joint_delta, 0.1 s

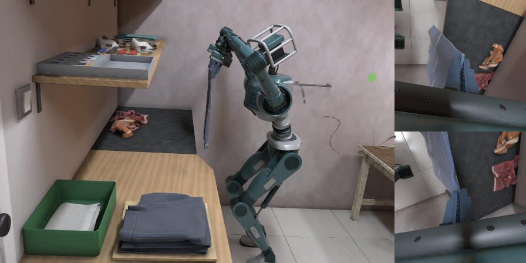R joints 147 35 -97 106 -59 95 -20, 366 -114 1206, 37 0 -93, 93 1 37, 3. L joints 142 37 -93 108 118 -97 -17, 370 122 1192, 37 0 -93, 93 1 37, 4. Torso joints 326. Base. Camera 559 2081 1516, -6 -95 -31, -100 4 6

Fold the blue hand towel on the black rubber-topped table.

R469497477498448464488497 L473501472503448539486503 T499
